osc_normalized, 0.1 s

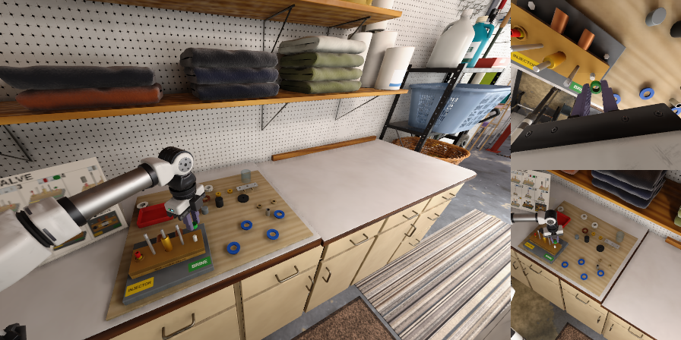R 682 1 134, 0 0 -100, 72 -70 0, 20. Base. Camera 252 -35 558, 79 -33 -51, -39 -92 0

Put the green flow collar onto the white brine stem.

[-0.005, 0.006, -0.049, 0.000, 0.000, 0.000, 1.00, 0.000, 0.000, 0.000]
